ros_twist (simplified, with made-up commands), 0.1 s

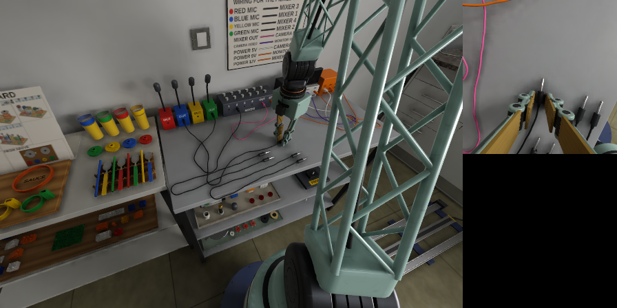R 551 -270 25, 2 -6 -100, -96 -29 0, 25. Base. Head -22 47. Camera 53 180 607, 63 -25 -74, -37 -93 0

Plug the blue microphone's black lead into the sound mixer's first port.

twist: {linear: {x: 0.002, y: -0.001, z: -0.009}, angular: {x: 0.01, y: 0.01, z: 0.09}}
gripper: {position: 0.015}
cmd_vel: {linear: {x: 0.000, y: 0.000}, angular: {z: 0.00}}
head: {pan: 0.00, tilt: 0.00}
